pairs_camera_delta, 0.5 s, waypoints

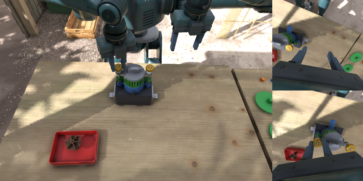R -63 -85 620, -2 59 81, 92 -30 25, 28. L 164 -152 605, -2 58 82, 99 -7 8, 70. Base. Camera 640, 2 -58 -81

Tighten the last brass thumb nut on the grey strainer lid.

R: position x=+0 y=-1 z=+0 rotation rx=-0.8 ry=+18.5 rz=+25.1 grip=-10 | L: position x=+0 y=+0 z=+0 rotation rx=+0.0 ry=+0.3 rz=+0.2 | base forward=+0 left=+0 turn_left=+0.0
